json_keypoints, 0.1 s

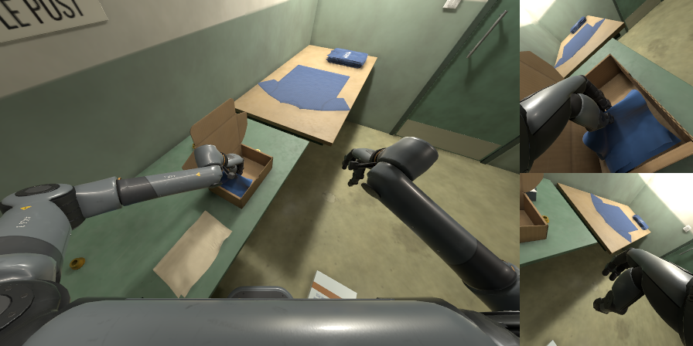R 472 -295 236, 2 0 -100, 99 -14 2, 50, tips 17 13 124, 27 80 125, 6 80 124, -16 80 121. L 587 99 83, 0 0 -100, -85 53 0, 0, tips 16 -37 124, 24 -54 125, 6 -53 126, -13 -49 122. Base. Head 0 52. Camera 126 0 686, 61 0 -79, 0 -100 0
{"right": {"points": [470.5, -295.6, 355.5, 437.8, -290.0, 235.0, 507.0, -300.0, 236.1], "thumb": [16.8, 13.5, 123.8], "index": [26.5, 79.7, 124.6], "middle": [5.6, 80.0, 124.5], "ring": [-15.6, 80.2, 121.0]}, "left": {"points": [587.3, 99.6, 203.0, 578.7, 104.7, 83.0, 595.6, 94.1, 83.0], "thumb": [15.8, -36.9, 123.8], "index": [24.1, -53.6, 125.3], "middle": [5.6, -53.0, 125.6], "ring": [-12.7, -48.5, 121.5]}, "base": [0.0, 0.0, 0.000], "head": [0.001, 0.909]}

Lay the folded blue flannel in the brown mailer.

{"right": {"points": [470.2, -295.4, 355.7, 437.3, -289.8, 235.2, 506.9, -299.8, 236.3], "thumb": [16.9, 13.0, 123.6], "index": [26.4, 79.8, 124.6], "middle": [5.6, 80.2, 124.4], "ring": [-16.0, 80.6, 120.9]}, "left": {"points": [596.0, 94.6, 194.8, 587.9, 99.7, 74.8, 604.8, 89.0, 74.8], "thumb": [22.1, -73.0, 105.4], "index": [21.9, -32.3, 115.1], "middle": [5.6, -40.0, 118.7], "ring": [-12.2, -48.0, 121.3]}}
